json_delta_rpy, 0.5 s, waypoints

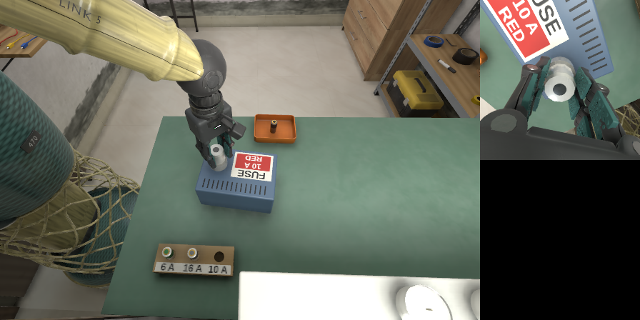R 688 -16 153, 1 0 -100, -76 -65 0, 37. Camera 773 -338 599, -5 56 -83, 100 5 -3

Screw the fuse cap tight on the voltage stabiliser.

{"arm": {"position": {"x": 0.4, "y": 1.0, "z": -0.3}, "rotation": {"roll": 0.0, "pitch": 0.2, "yaw": -50.6}, "grip": 0.00}}
